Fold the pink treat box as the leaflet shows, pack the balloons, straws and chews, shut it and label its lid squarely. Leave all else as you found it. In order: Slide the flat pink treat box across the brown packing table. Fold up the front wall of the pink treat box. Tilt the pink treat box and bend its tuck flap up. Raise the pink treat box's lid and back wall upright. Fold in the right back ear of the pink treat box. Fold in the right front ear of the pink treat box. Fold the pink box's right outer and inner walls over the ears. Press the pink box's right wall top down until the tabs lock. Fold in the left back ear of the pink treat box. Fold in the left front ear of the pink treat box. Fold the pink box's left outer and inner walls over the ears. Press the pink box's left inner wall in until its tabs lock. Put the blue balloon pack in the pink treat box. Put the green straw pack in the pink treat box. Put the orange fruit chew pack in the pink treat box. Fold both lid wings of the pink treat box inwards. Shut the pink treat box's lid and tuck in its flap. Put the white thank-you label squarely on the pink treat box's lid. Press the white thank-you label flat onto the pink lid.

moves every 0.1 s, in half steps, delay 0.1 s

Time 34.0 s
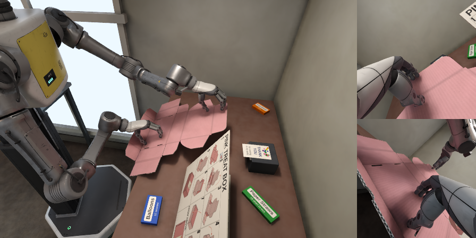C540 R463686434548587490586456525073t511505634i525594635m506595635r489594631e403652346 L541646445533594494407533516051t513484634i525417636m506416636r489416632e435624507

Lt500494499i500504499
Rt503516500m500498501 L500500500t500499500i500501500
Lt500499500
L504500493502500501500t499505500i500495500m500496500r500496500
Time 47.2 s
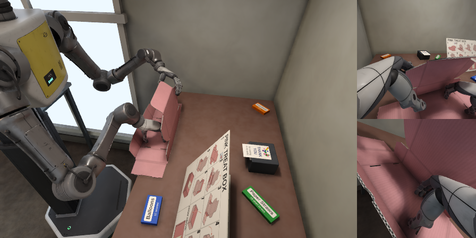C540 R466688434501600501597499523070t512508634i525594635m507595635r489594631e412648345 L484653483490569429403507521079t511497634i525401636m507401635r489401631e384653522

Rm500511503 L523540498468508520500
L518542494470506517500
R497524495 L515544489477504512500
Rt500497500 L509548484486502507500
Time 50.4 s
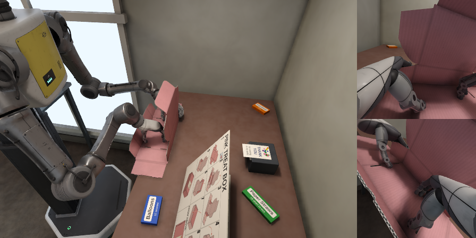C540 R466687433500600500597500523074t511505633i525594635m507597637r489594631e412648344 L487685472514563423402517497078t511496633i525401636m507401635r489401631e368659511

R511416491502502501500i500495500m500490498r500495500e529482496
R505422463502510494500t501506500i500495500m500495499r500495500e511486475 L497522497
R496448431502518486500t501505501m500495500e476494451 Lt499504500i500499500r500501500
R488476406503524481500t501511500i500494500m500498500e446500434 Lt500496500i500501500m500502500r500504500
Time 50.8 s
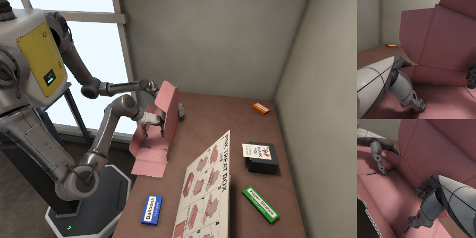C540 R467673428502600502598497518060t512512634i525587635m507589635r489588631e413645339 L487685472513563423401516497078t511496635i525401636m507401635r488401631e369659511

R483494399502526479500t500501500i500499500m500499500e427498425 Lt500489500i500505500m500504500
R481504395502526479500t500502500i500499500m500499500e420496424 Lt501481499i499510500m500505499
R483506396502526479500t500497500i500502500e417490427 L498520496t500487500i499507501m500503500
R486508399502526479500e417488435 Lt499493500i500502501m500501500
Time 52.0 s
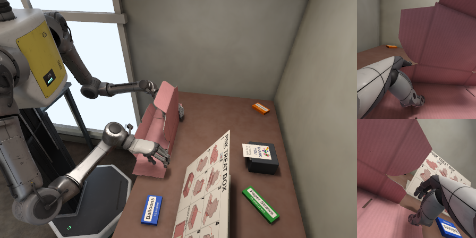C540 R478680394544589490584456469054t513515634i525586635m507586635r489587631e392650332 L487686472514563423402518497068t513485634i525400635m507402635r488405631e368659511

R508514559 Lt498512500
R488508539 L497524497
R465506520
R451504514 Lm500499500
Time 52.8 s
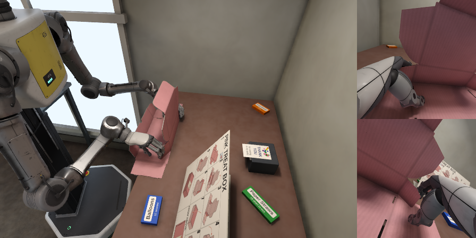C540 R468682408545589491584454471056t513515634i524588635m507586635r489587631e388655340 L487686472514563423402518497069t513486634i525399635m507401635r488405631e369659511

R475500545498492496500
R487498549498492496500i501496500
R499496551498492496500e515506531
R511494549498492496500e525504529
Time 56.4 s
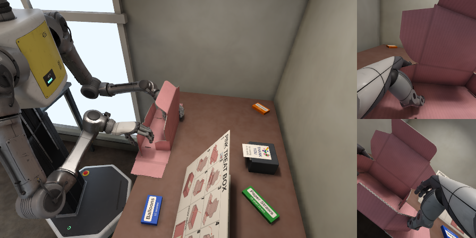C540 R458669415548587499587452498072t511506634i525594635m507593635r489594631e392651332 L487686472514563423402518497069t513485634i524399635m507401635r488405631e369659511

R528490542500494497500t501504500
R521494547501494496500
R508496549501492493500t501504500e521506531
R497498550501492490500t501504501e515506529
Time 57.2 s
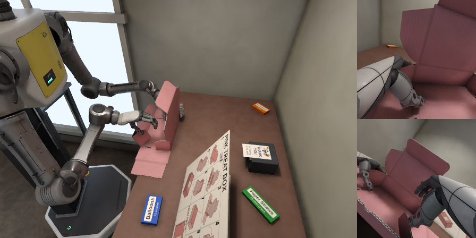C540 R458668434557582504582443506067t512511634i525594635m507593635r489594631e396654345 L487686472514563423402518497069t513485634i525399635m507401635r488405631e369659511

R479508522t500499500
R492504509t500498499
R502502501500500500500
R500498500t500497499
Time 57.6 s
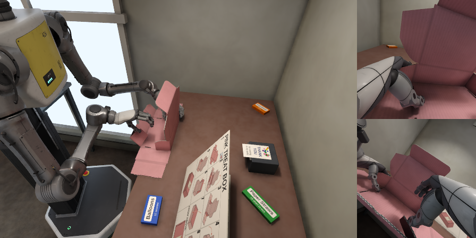C540 R455669436559580504580441506067t512510634i525594635m507593635r489594631e395655347 L487686472514563423402518497069t513485634i524399635m507401635r488405631e369659511

R487480494
R472462490e492502494
R465450489t500498500e491502495
R467452490e490504499
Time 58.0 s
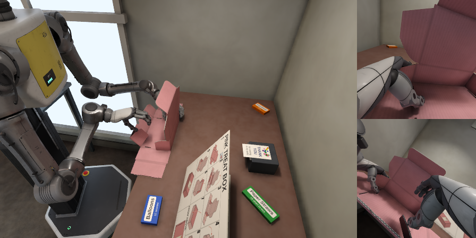C540 R451662435559580505580441506069t512508633i525594635m507593635r489594631e393655346 L487686472514563423402518497069t513485634i525399635m507401635r488405631e369659511

R480470493t500500501
R494490498
hold
hold
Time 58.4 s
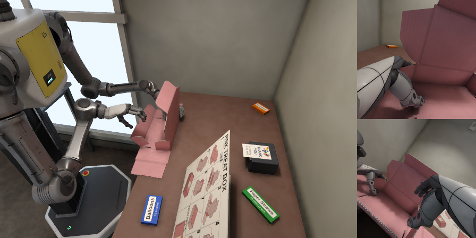C540 R448658434559580504580441506070t512508634i525594635m507593635r489594631e392656346 L487686472514563423402518497069t513485634i524399635m507401635r488405631e369659511

hold
hold
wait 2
R504500501
hold
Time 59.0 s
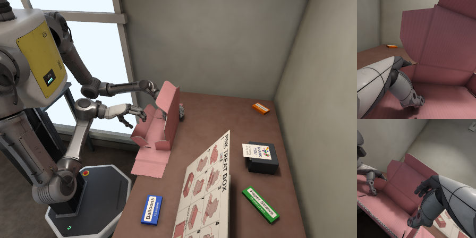C540 R448658434559580504580441506069t512508634i525594635m507593635r489594631e392656346 L487686472514563423402518497069t513485634i525399635m507401635r488405631e369659511

R502500501
hold
L498524496
L503524497
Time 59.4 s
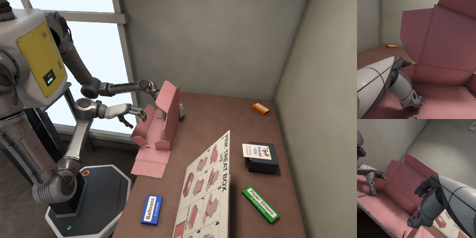C540 R448658434559580504580441506069t512508634i525594635m507593635r489594631e392656346 L487686472514563423402518497069t513486634i524399635m507401635r488405631e369659511

L504524495
hold
R503502500
hold
hold
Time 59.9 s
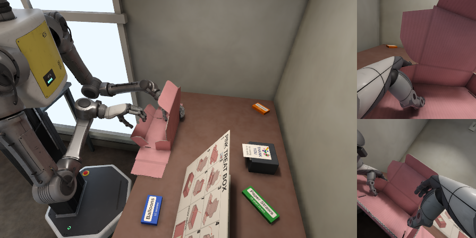C540 R448658434559580504580441506069t512508634i525594635m507593635r489594631e392656346 L488686472514563423402517497071t512488634i525399635m507401635r488405631e369659511

hold
hold
L498524496
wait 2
R501504464500516506500t499496499i500504500m500504500r500504500
R498508428499530510500e463504487
R497518408501538511500e456502478
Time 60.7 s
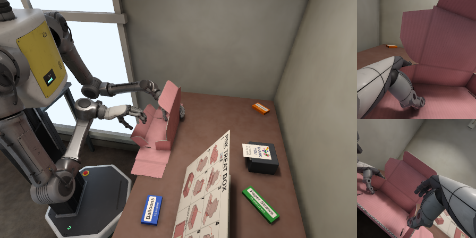C540 R448659427557582499582443497075t511505634i525597635m507597635r489597631e388656345 L488686472514563423402517497072t512488634i525399635m507401635r488405631e369659511

R499528408501538511500t500499500e436506480
R502550408501534508500e420504474
R501570412499528504500
R501580415499526504500
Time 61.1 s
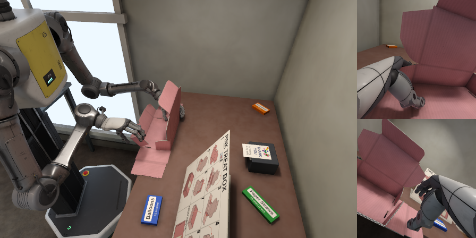C540 R447668408550586487583448478077t511504634i525598635m507597635r489598631e375656339 L488686472514563423402518497072t512488634i525399635m507401635r488405631e370659511

R503584419500524503500
R509590434499520502500e475490474
R516592450498516499500e493494486
R533560467498510499500
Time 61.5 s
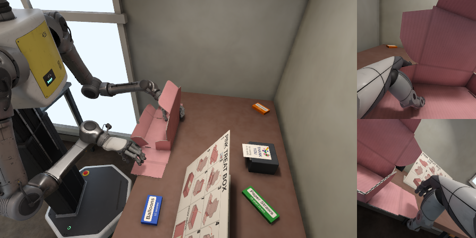C540 R449686393547586480579449466077t511504634i525598635m507597635r489598631e370654333 L488685472514563423402518497072t512488634i524399635m507401635r488405631e369659511

R547520479498506499500
R540478484498508496500
R524454484497514495500
R509432489495516493500e511508518
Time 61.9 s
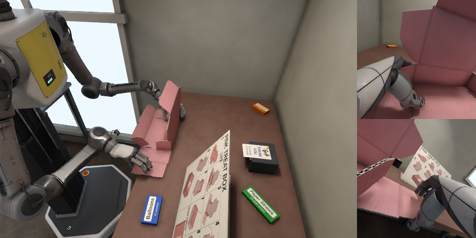C540 R456685389548584476575446461078t511503633i525598635m507597635r489598631e373654334 L488686472514563423402518497071t512488634i524399635m507401635r488405631e369659511

R500422500495514493500e498512530
R498418514497510495500e479520550
R500420528t500502501e472524568
R504428542500500500500t500503501e493520567
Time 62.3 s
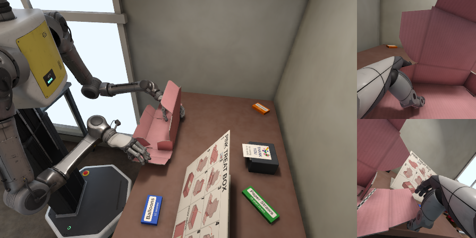C540 R456668391549582471570443457079t511502634i525598635m507597635r489598631e370658343 L488686472514562423402518496070t512487634i524399635m507401635r488405631e369659511

R509436555500494503500e509518570
R515444563503492505500t501504500e523514572
R518452568505490507500
R520464575504488508500
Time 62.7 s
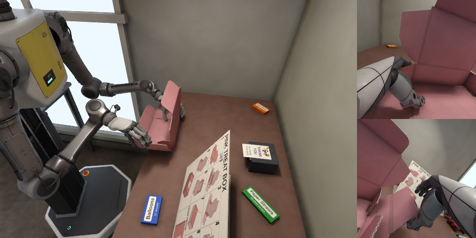C540 R458656403547585475574447460077t511504634i525598635m507597635r489598631e374661358 L488686472514562423402518496070t512487634i524399635m507401635r488405631e369659511

R520478572505486507500
R511514549507482504500
R497550519508478496500e479498451
R473564504506484490500e451496437
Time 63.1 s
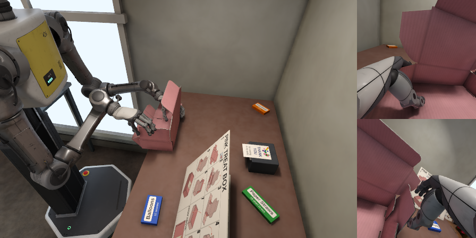C540 R460658414548586483580450467075t511506634i525598635m507597635r489598631e375661361 L488686472514562423402518496070t512487634i524399635m507401635r488405631e369659510

R454556508503492481500e437496457
R442548516500498479500t500499500
R439546519498500477500t500498500
R439546519497502476500
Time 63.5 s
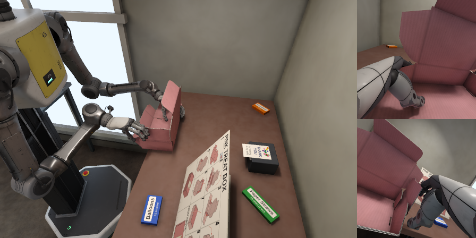C540 R449668416560579485573439469076t511506634i525598635m507597635r489598631e364660354 L488686472514562423402518496070t513487634i524399635m507401635r488405631e369659511

R445542519497504479500
R466526516498508487500
R490510515500516497500i500499500
R504502517500526503500e502510569
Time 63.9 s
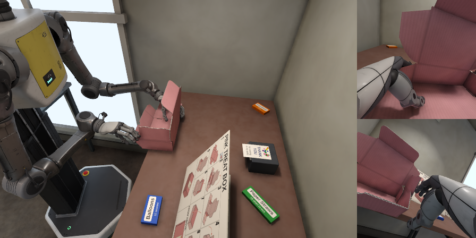C540 R441673419567571480564431466077t511505634i525598635m507597635r489598631e358661358 L488686472514563423402518496070t513486634i524399635m507401635r488405631e369659511

R508500522500534506500e505508590
R509500526500538506500i501499501
R511498525502536507500
R520494514504520511500
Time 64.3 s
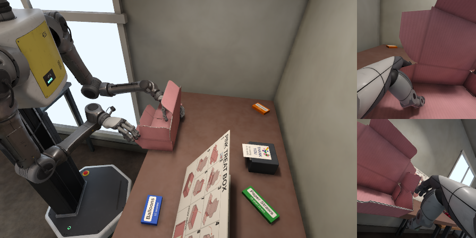C540 R442673423558573465555433450077t511505634i525598636m507597635r489598631e359661377 L488686472514562423402518496070t513486634i524399635m507401635r488405631e369659510

R530490502508500515500
R543486492510486519500i501499500
R552482491509478521500
R555482494502476513500e547504463
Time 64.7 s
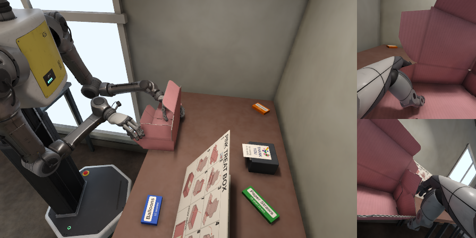C540 R449671423550582472566443450076t511504634i525596636m507597635r489598631e362662378 L488686472514562423402518496069t513486634i524399635m507401635r488405631e369659511

R551488499496478502500e555504457
R535494498494486498500i500501499
R516498500496494499500
hold
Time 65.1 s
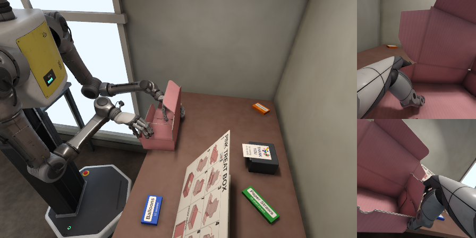C540 R456669423552582476571443459077t511503634i524597635m507597635r489598631e370662373 L488686472514562423402518496069t513486634i524399635m507401635r488405631e369659511

Ri501501500
R502502501500496500500
R504502501497484500500
R506500502496468502500t500502500
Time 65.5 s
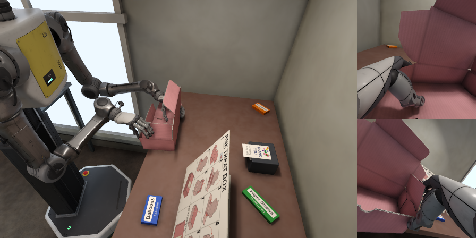C540 R456669424553582477573442462078t511504634i524598635m507597635r489598631e370662370 L488686472514562423402518496069t513485634i524398635m507401635r488405631e369659511

R509500502495460503500
R510500503496460505500i502499500
R513502506497462510500e525492437
R516504509497462516500e531490445
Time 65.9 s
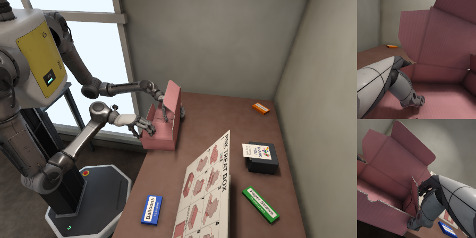C540 R458669425554583490582445485078t511504634i524598635m507597635r489598631e373661357 L488686472514562423402518496069t513485634i524398635m507401635r488405631e369659511

R516506509498462521500i503499501e533488452
R516506509498464521500e535488459
R518506507494472526500t500502500e541490477
R519510508491478532500e548492493
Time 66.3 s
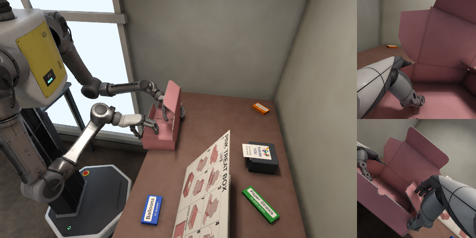C540 R461670427542591499590458508078t511504634i526598636m507597635r489598631e380659349 L488686472514562423402518496069t513485634i524398635m507401635r488405631e369659511

R519512508490480533500t500503500i500499500e553494506
R519512508489482535500e556494511 L497524497
R519514506489488538500
R516514503492494538500i499500499
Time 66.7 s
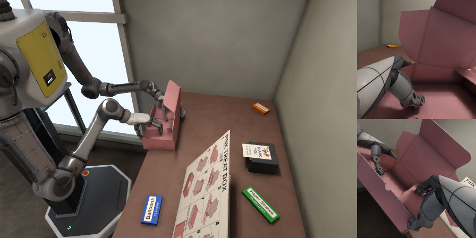C540 R463673428519598495596483521077t511503634i526597636m506597635r489598631e391657352 L488686472514562423402518496069t513485634i524398635m507401635r488405631e369659511

R510510501495498525500i499501500
Ri499501500
Rt501504501
R501506498
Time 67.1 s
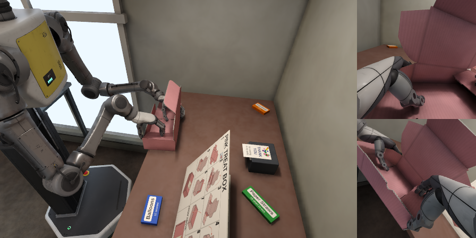C540 R464674428509599493597493523078t511503634i525598636m507598635r489599631e395657355 L488686472514562423402518496069t513485634i524398635m507401635r488405631e369659511

R501506498500500503500
R496508492499486507500r500499501
R492510485499470510500t501504500m500500501
R490512481501464511500t500502500r500497501
R491514479501464514500t500504500i500497500m500498500r500493500
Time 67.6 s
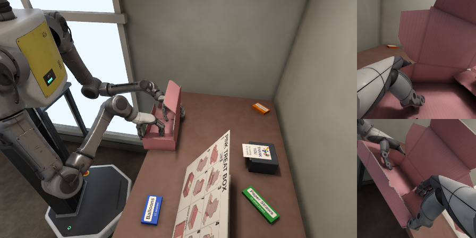C540 R462674427507600494593496536076t511506634i525598636m507599636r489601631e396655348 L488686472514562423402518496069t513485634i524398635m507401635r488405631e369659510

R498512480501466517500t500504500r500491500e529472444
R507510485502470520500t500503500i500497500m500497499r500490500
R518506491500474521500t500502500r500490501
R525506492502478523500t499497500i500502500m500501500r500499501
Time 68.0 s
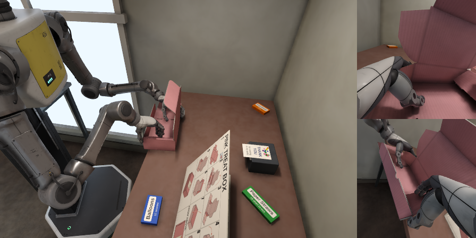C540 R462675424498600495582504557070t512509634i525594636m507596635r489597631e404649339 L488686472514562423402518496069t513485634i524398635m507401635r488405631e369659511

R529504493502480523500t499495500i500503500r499504501
R529502493500484521500
R519502496501490514500m500501500r498503500
R510502498
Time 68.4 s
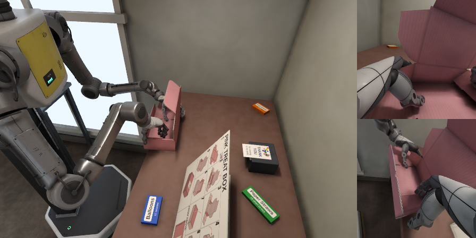C540 R467675423485599494571515569076t511504634i525597636m507597635r489599632e413644337 L488686472514562423402518496069t513485634i524398635m507401635r488405631e369659511

hold
Rr499499500
R501504498499500502500i500499500m500498500
R504508498497494503500t501504500i500495500m500495500r500495500
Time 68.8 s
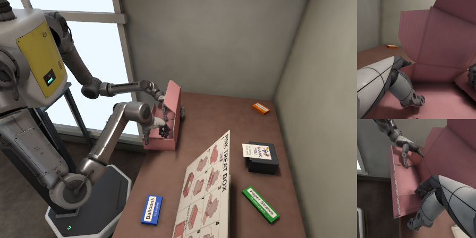C540 R467675423484599495570515569077t511504634i525597636m507597635r489601631e413644337 L488686472514562423402518496069t513485634i524398635m507401635r488405631e369659511

R506512500498488506500t501507500i500492500m500491500r500491500
R507514501499484507500t502510500i500490500m500490500r500488500
R508516499499482507500t502510500i500490500m500489500r500487500
R507516498499482507500t502510500i500495500m500495500r500501500
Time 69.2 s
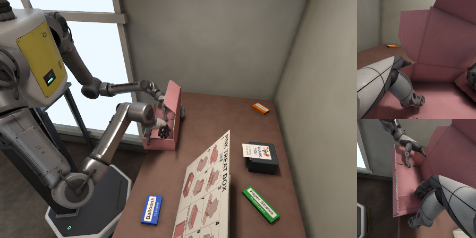C540 R468677423482598492563518576058t512512634i525587636m507587635r489593631e417641336 L488686472514562423402518496069t513485634i524398635m507401635r488405631e369659511

R507514498499482507500t502509500i500495500m500495500
R510512498500480503500t502509500i500493500m500499500
R514514496501478498500t501509500i500494500m499500500
R518514494504474495500t500497500i500494500m500501500
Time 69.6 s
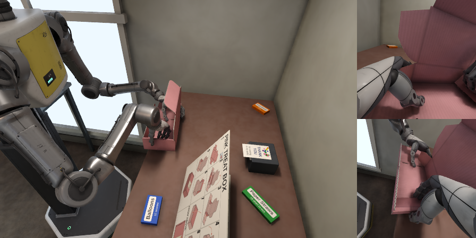C540 R470680423481597489551520584041t514523634i525579636m507582635r489595631e421638335 L488686472514562423402518496069t513485634i524398635m507401635r488405631e369659511

R519512493505472491500i500494500
R515510492506474490500i500494500
R512508492506478490500t500501500i500499500m499500500r500499500
R506504492506482492500t501509499i499496499m499498500
